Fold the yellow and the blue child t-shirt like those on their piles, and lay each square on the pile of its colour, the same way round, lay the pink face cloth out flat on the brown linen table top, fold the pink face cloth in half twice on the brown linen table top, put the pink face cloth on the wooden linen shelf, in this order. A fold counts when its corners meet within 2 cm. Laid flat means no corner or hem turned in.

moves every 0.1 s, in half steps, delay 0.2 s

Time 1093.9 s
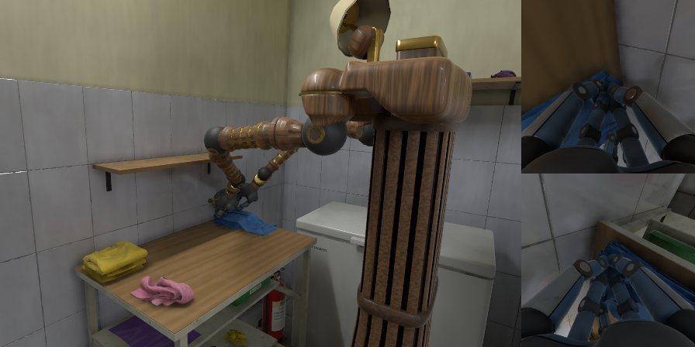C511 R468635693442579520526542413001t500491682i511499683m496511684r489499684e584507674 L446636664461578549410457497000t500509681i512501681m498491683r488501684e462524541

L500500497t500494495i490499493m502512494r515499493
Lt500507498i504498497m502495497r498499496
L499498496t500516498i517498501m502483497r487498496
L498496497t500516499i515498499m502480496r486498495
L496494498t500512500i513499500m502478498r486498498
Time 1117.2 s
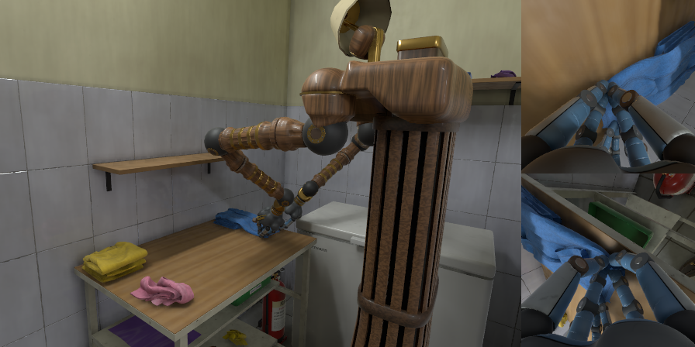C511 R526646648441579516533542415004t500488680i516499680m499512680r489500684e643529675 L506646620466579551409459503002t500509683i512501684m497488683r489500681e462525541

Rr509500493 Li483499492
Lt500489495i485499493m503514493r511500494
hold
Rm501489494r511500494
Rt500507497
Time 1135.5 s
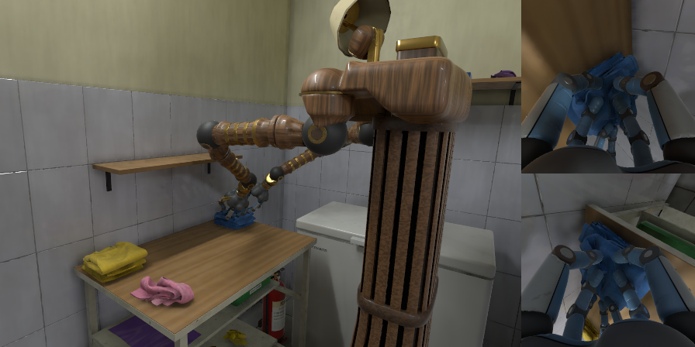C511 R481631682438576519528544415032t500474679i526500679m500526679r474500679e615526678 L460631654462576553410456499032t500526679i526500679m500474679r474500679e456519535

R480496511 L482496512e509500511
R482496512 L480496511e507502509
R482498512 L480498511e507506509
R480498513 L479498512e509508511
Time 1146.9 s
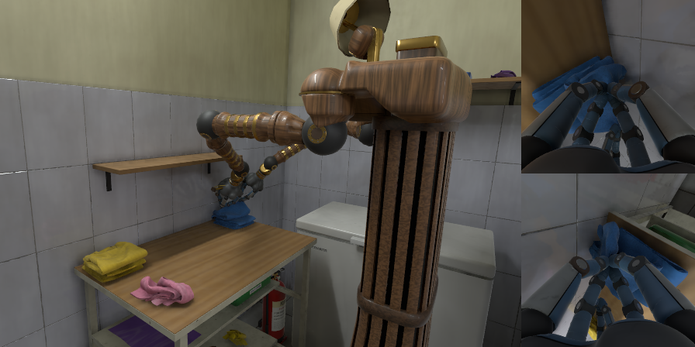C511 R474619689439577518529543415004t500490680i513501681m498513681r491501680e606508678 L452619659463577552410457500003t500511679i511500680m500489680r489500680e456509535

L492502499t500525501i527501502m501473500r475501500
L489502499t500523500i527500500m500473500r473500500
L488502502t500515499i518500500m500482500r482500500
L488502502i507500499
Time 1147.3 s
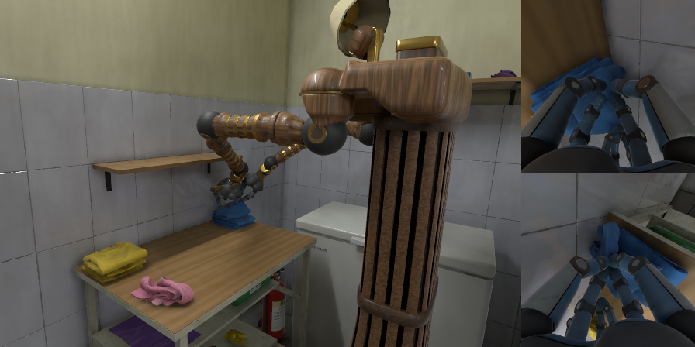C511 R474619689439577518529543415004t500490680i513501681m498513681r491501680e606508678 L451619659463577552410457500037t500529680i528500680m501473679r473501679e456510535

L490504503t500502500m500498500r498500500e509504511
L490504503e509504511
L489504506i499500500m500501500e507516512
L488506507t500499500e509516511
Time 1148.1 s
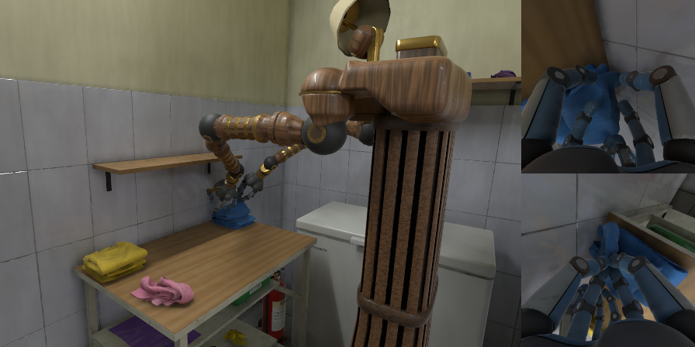C511 R474619689439577518529543415004t500490680i513501681m498513681r491501680e606508678 L446622663463577552410457500057t500538679i538500679m501461679r461501679e458513538

L495508509m500501500r501500500
L495508507
L497508505
L498508504
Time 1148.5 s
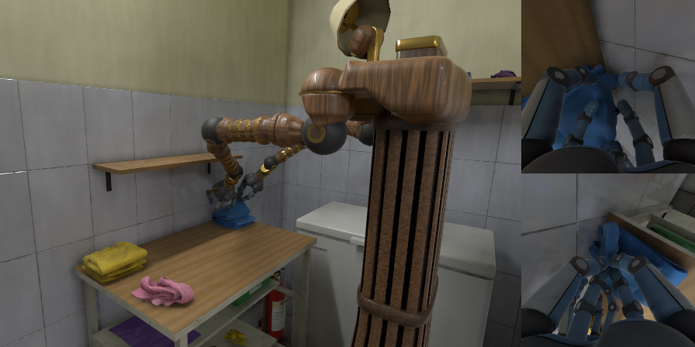C511 R474619689439577518529543415004t500490680i513501681m498513681r491501680e606508678 L444624666462577552410457498055t500537679i537500679m500462679r463500679e460516540

L501510502
L501512502
L503514500
L502512499
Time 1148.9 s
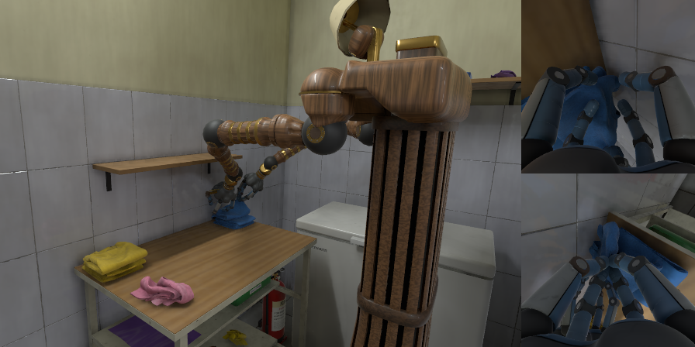C511 R474619689439577518529543415004t500490680i513501681m498513681r491501680e606508678 L443627668462576552410457498055t500537679i537500678m500463679r463500679e461519541

L499512498
L500512497
L502510496
L500508497
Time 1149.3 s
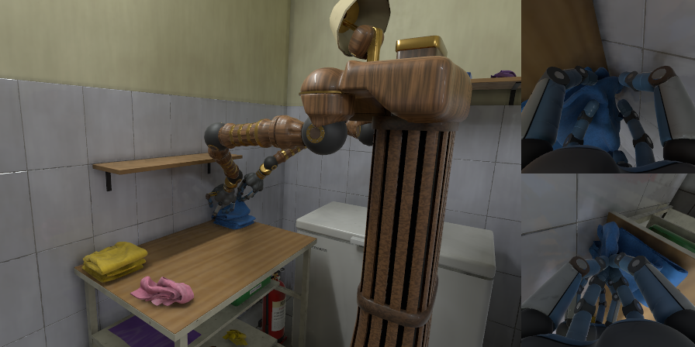C511 R474619689439577518529543415004t500490680i513501681m498513681r491501680e606508678 L443630668462576552410457498055t500537679i537500678m500463679r463500679e462522542

L500506497
hold
hold
Lr501500500
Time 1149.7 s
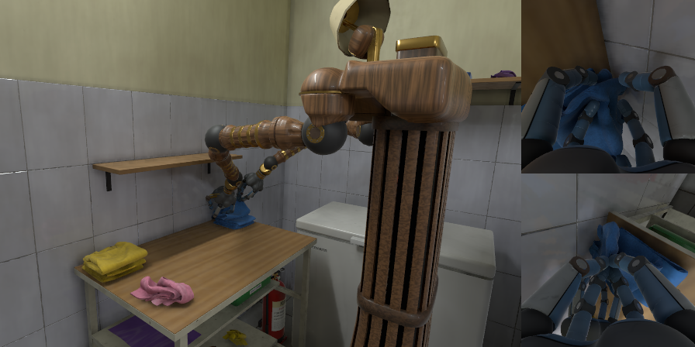C511 R474619689439577518529543415004t500490680i513501681m498513681r491501680e606508678 L443632668462576552410457498054t500537679i537500678m499464678r463500679e462523542

L502500496t500495500i496500500m501504500r506500499
Lr506500499
L503502495t500495500r505500500
Lt500495500i496500500m501504500r504500500e507504505
L502500493t500495500i496500500r504500500
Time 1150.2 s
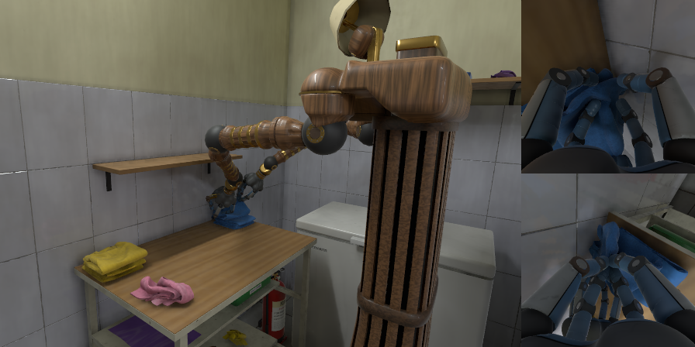C511 R474619689439577518529543415004t500490680i513501681m498513681r491501680e606508678 L444632668462576552410457498045t500532679i534500679m499468678r468500678e462523542

L503500495t500495500i496500500m502503501r505500500
L503502495500498500500t500495500i496500500m502503501r504500500
L503502495t500495500i496500500m502504500r504500500
L503502495t500495500i496500500m502505500r505500500
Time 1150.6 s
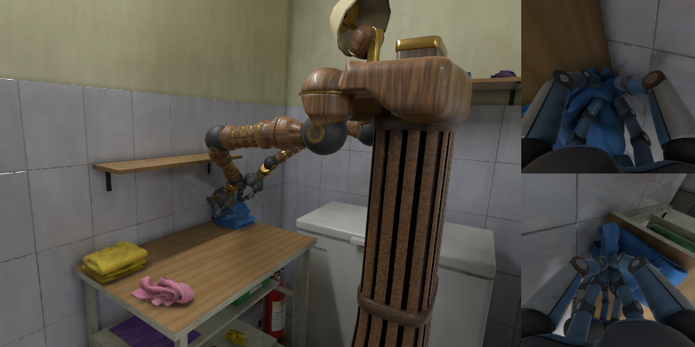C511 R474619689439577518529543415004t500490680i513501681m498513681r491501680e606508678 L444633668462576552410457498035t500526679i530500679m498472679r473500679e463523542

L503502495t500495500i495500500m502505500
L502500493t500495500i495500500r505500500
L502500493t500495500i495500500m502504500r505500500
L503502495t500495500i495499500m502504500r505500500
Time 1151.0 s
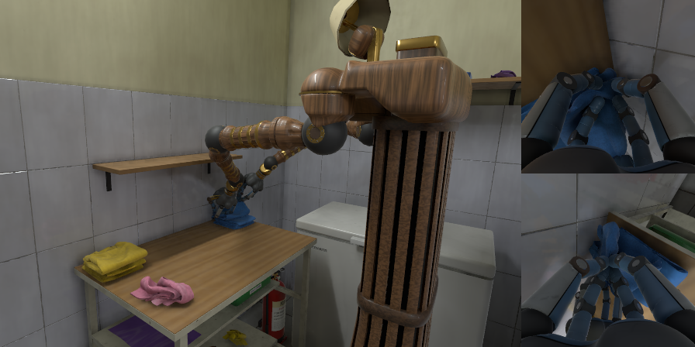C511 R474619689439577518529543415004t500490680i513501681m498513681r491501680e606508678 L445634667462576552410457497023t500520679i525501679m498477678r477500679e462523542

L503502495t500495500i495499500m502504500r505500500
L503500495t500495500i495499500m502504501r505500500
L502500493t500495500i495500500m502504501r505500500
L502502493t500495500i494500500m502505500r506500500
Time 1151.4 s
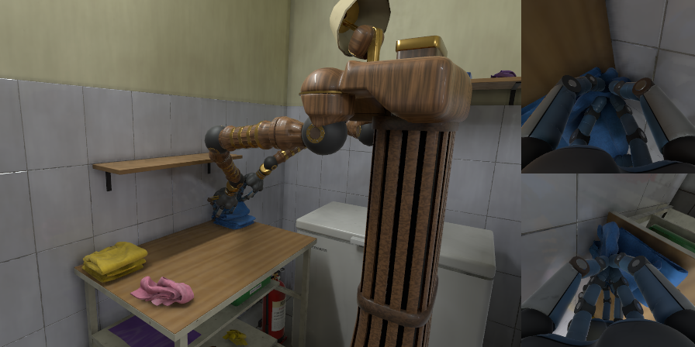C511 R474619689439577518529543415004t500490680i513501681m498513681r491501680e606508678 L446634667462576552410457497013t500514679i519500679m498482679r483500679e462524542

Lt500495500i494499500m503506500r506500500
L502498496t500494499i494499499m503506499r506500499
L502496496t500494499i493499499m503506499r507500499
Lt500492500i492499499m503508499r509500500
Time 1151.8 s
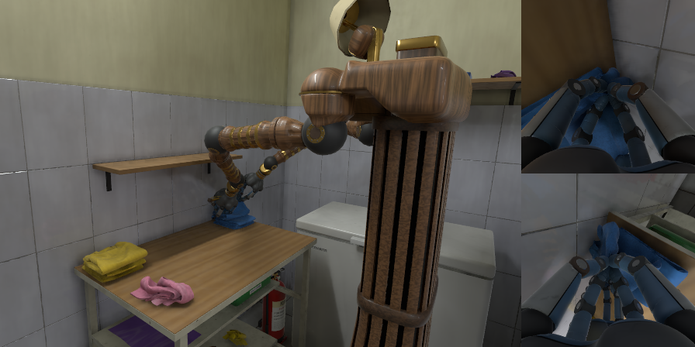C511 R474619689439577518529543415004t500490680i513501681m498513681r491501680e606508678 L446634666462576552410457497005t500509680i515501680m497485680r487500680e462524542

L500496497i491499498m503503498r510500500
L500494497i489499500r511500498
Li488499498m503503497
Lt500492496i489500496m503508497
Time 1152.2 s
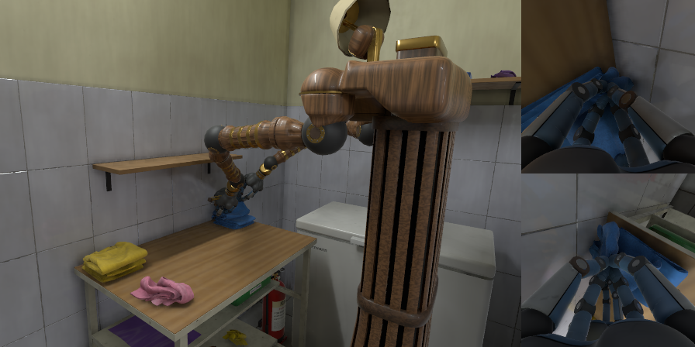C511 R474619689439577518529543415004t500490680i513501681m498513681r491501680e606508678 L446634666462576552410457497003t500508683i513500683m497485681r488499684e462523541

Lt500488495i486500490m502513495r515501493
Lt500485492i482500487m502518491r521502489
Lt500484492i481500486m503518490r522502489
hold
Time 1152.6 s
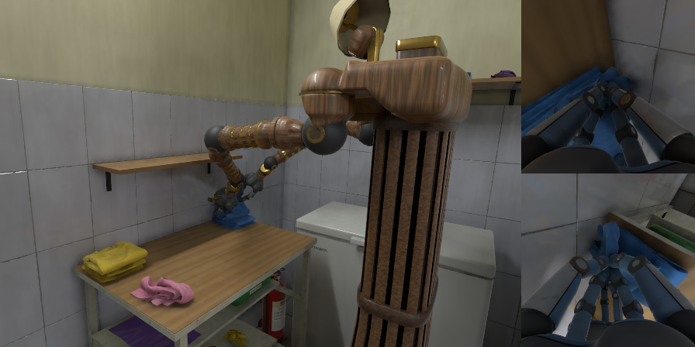C511 R474619689439577518529543415004t500490680i513501681m498513681r491501680e606508678 L446634666462576552410457497001t500507683i512500684m498487681r490498684e462523541

hold
L501490494
L501484492501502502500
L501480492m502517491
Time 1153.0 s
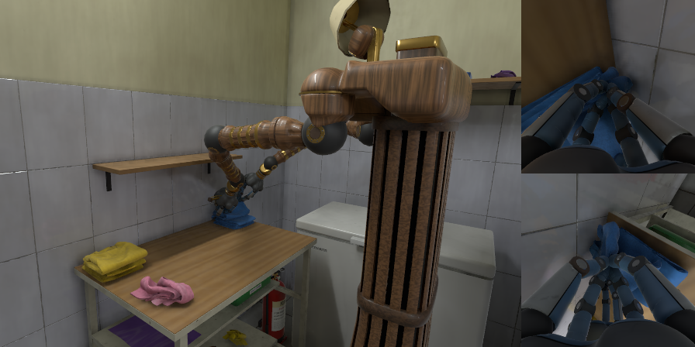C511 R474619689439577518529543415004t500490680i513501681m498513681r491501680e606508678 L446633666462576552410457498000t500507682i513500682m498487680r489498684e462523541

L504478492e500484500
L507476492498502501500
L508476491
L510478490500502500500
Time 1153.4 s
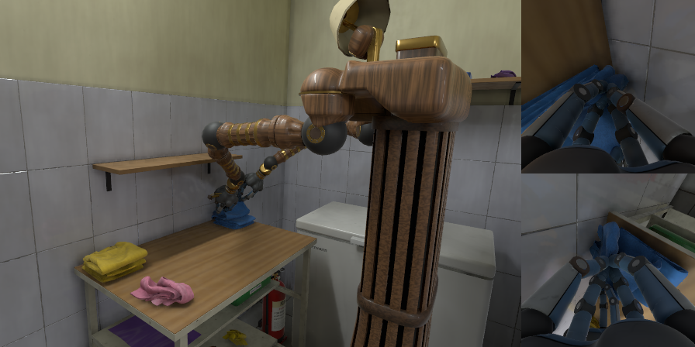C511 R474619689439577518529543415004t500490680i513501681m498513681r491501680e606508678 L447629665462576553410456499000t500507682i513501682m498487681r489498684e460518540

L510478490500502500500
L511478489
L514480486
L516482485499500498500
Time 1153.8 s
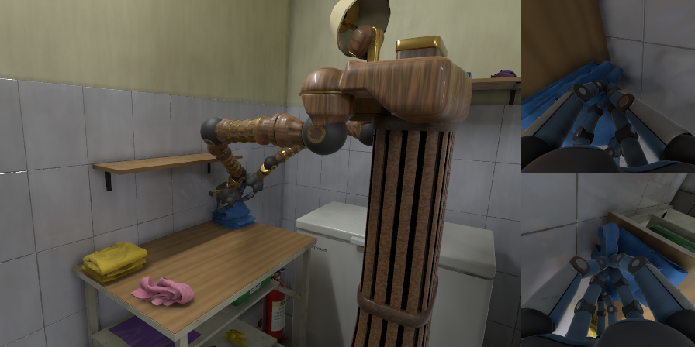C511 R474619689439577518529543415004t500490680i513501681m498513681r491501680e606508678 L449624663462576553410455500000t500507682i513501682m498487681r489498684e459515538

L516484488
L514488489
L511490489
L508492491
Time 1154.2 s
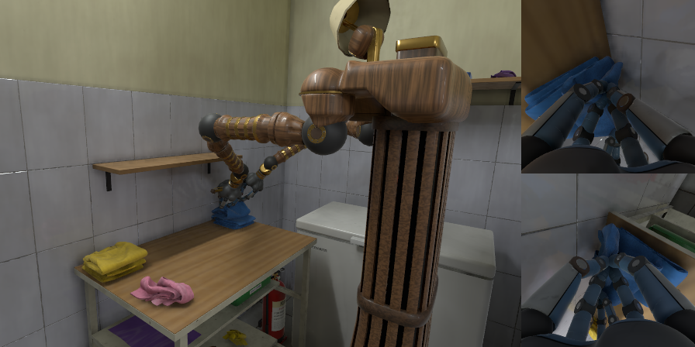C511 R474619689439577518529543415004t500490680i513501681m498513681r491501680e606508678 L452621661463576553410456500000t500507682i513501682m498487681r489498684e457512537

hold
hold
hold
hold
L500498497
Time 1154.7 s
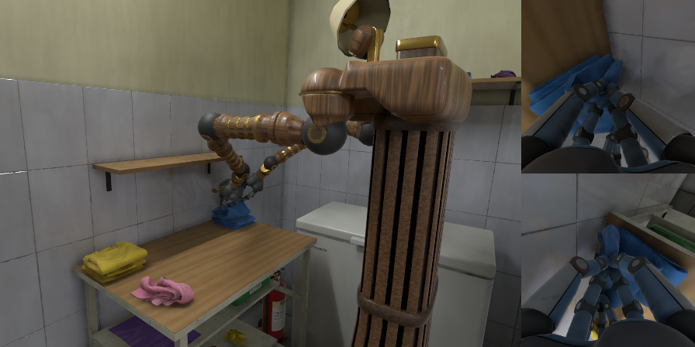C511 R474619689439577518529543415004t500490680i513501681m498513681r491501680e606508678 L453620660463577553410456500000t500507682i513501682m498487681r489498684e457511536

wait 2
R503498495502500499500 L505496493499502498500
R505498493502498499500 L508494491e505490506
R505498493500498497500 L511492489497500500500e506492508
R505500493499498496500 L513494487497500500500e505494506
R504502492499498496500 L511496489496502498500e502498503
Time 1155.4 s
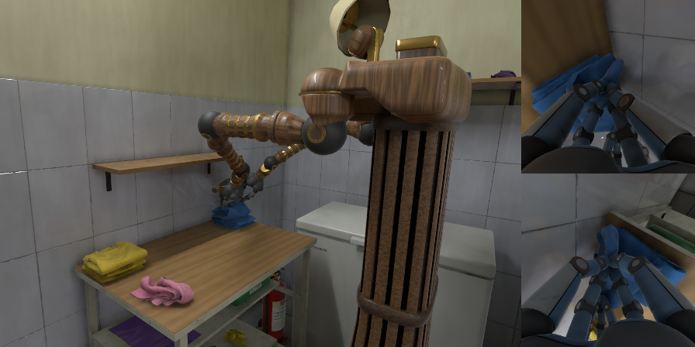C511 R475619689440578518531543415004t500490680i513501681m498513681r491501680e606507678 L455620659464577552410457501000t500507682i513501682m498487681r489498684e457509537

R504500492500498497500 L511494489e501498502
R504506489499498496500 L514498486498502497500
R504506492499498496500 L514498489498502497500
R502510493499498496500 L513504487496502498500
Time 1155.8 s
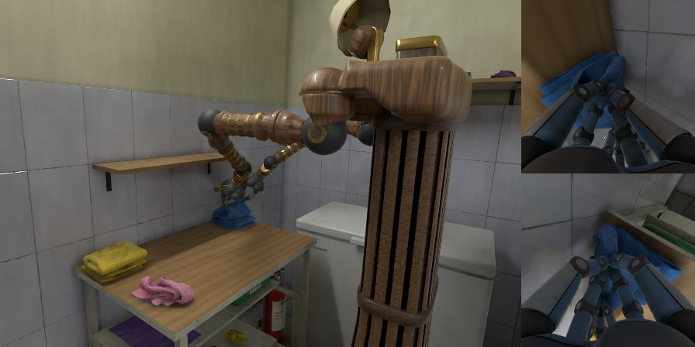C511 R476620687442580516533541415004t500490680i513501681m498513681r491501680e603504678 L457619657466579551409458504000t500507682i513501682m498487681r489498684e457507536

R503512495499498496500 L513508487495502497500
R501510494499498496500 L513512490495502497500
R499510496499498496500 L509514493496502498500
R500510497499498496500 L505514493496502498500
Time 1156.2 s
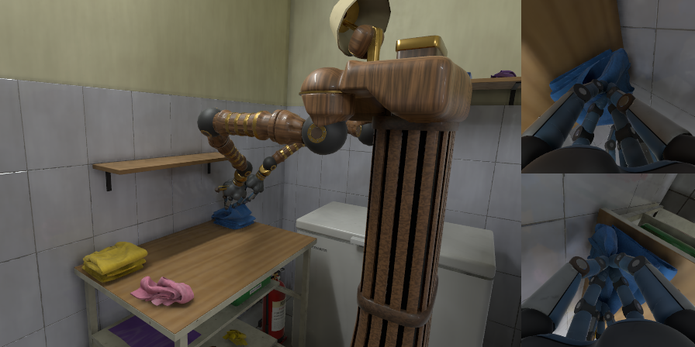C511 R476623687444582514536540415003t500490680i513501681m498513681r491501680e600502677 L460621655468581548408460506000t500507682i513501682m498487681r489498684e457508536

R502510496499498496500 L501514494498502497500
R501510494 L500514497498502497500
R499510496500500497500e489516499 L500512497
R500508497e496522501 L500510497499502498500
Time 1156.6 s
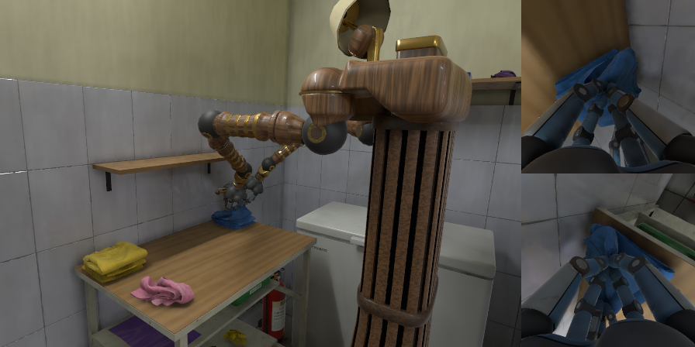C511 R476625687446583513538538416003t500490680i513501681m498513681r491501680e596501677 L461625655470583547408462509000t500507682i513501682m498487681r489498684e457510537

R503506498500498497500e498520501 L500508497497502500500
R502502496e496516501 L500502497
R501500494500500500500e489508499
hold
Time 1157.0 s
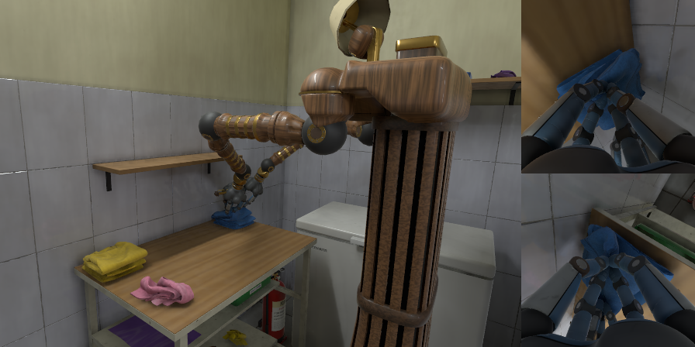C511 R476627687447584513539537416003t500490680i513501681m498513681r491501680e597505677 L460627655471584546408463510000t500507682i513501682m498487681r489498684e458511537

hold
hold
hold
R502502496 L503502498
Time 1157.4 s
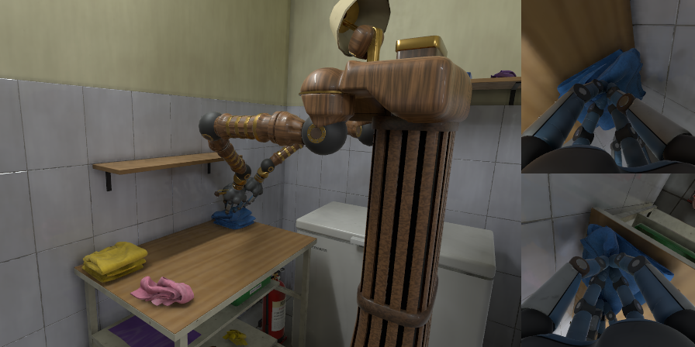C511 R476627687447584513539537416003t500490680i513501681m498513681r491501680e597505677 L460627655471584546408463510000t500507682i513501682m498487681r489498684e458511537

R502506496 L502506496
R502508496 L502508496500500497500
R500508497 L502508496
R500508497 L502510496
R499508496499498498500 L502510496
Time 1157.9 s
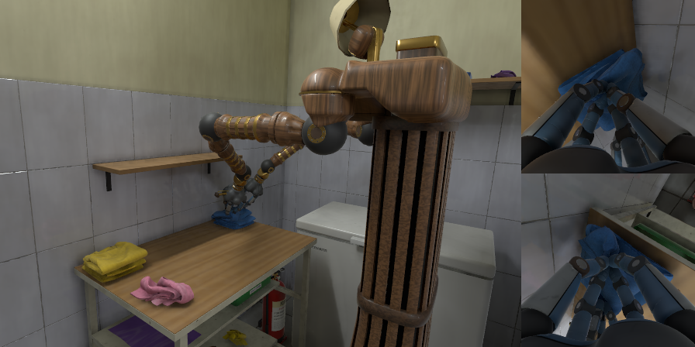C511 R476629686447584513539537416003t500490680i513501681m498513681r491501680e597507677 L461629655472584546407464510000t500507682i513501682m498487681r489498684e458512537

R502510496e489510499 L502508496e506506511
R502510496e497524502 L502508496e506504511
R502508496e501528502 L503508498e506510508
R500504497e500526503 L503506498499500498500e505516506
